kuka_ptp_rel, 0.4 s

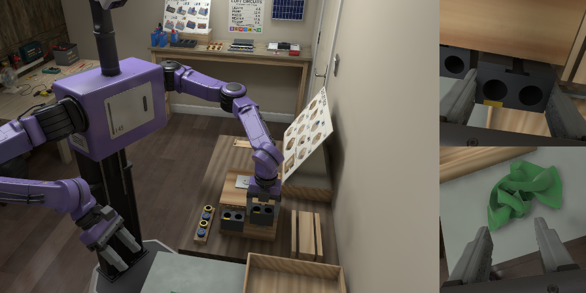R joints 114 99 59 131 54 57 5, 479 -337 234, 61 20 -77, 30 -95 0, 50. L joints 86 12 85 54 60 99 128, 625 78 163, 0 0 -100, 89 45 0, 75. Torso joints 822. Base. Camera 1010 -668 934, -51 68 -54, 80 60 1

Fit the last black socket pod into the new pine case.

R: PTP_REL {A1 0.00, A2 -0.07, A3 -0.02, A4 -0.06, A5 0.02, A6 -0.02, A7 0.03}
L: PTP_REL {A1 -0.25, A2 -0.29, A3 -0.04, A4 -1.04, A5 0.10, A6 -0.25, A7 -0.62}
L: GRIP(65.2)
